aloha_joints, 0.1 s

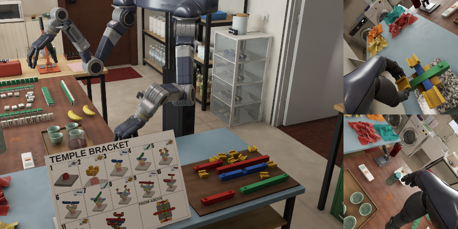R joints 12 45 4 104 7 -113 -11, 520 -280 319, 0 0 -100, 100 0 0, 96, tips 15 -12 123, 21 106 124, 4 106 125, -13 107 122, -28 104 102. L joints 37 40 -16 69 37 -80 -44, 583 360 144, 1 -1 -100, -91 41 -1, 25, tips 15 -26 124, 23 -66 125, 6 -66 125, -10 -42 56, -22 -42 51. Torso joints 687. Base. Camera 1340 1281 837, -67 -61 -42, -68 73 1
[0.651, 0.694, -0.281, 1.199, 0.652, -1.391, -0.768, 0.26, 0.015, -0.026, 0.124, 0.023, -0.066, 0.125, 0.006, -0.066, 0.125, -0.010, -0.042, 0.056, -0.022, -0.042, 0.051, 0.201, 0.781, 0.074, 1.818, 0.120, -1.968, -0.188, 1.00, 0.015, -0.012, 0.123, 0.021, 0.106, 0.124, 0.004, 0.106, 0.125, -0.013, 0.107, 0.122, -0.028, 0.104, 0.102, 0.687, 0.000, 0.000, 0.000]

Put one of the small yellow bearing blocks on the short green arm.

[0.650, 0.695, -0.280, 1.193, 0.652, -1.386, -0.769, 0.11, 0.016, -0.040, 0.120, 0.022, -0.059, 0.123, 0.006, -0.059, 0.123, -0.010, -0.042, 0.056, -0.021, -0.041, 0.052, 0.201, 0.782, 0.074, 1.817, 0.119, -1.968, -0.188, 1.00, 0.015, -0.012, 0.123, 0.021, 0.106, 0.124, 0.004, 0.106, 0.125, -0.013, 0.107, 0.122, -0.028, 0.104, 0.102, 0.687, 0.000, 0.000, 0.000]
